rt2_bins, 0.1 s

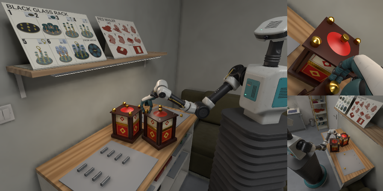R 588 -313 237, 0 1 -100, 78 -63 -1, 29, tips 15 25 124, 24 69 125, 7 69 125, -10 40 63, -22 40 57. Base. Camera 775 729 724, -15 -93 -33, -99 15 0

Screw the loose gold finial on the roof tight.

0 128 128 128 128 127 169 178 128 128 128 128 128 128 128 128 128 128 128 129 128 128 128 128 128 128
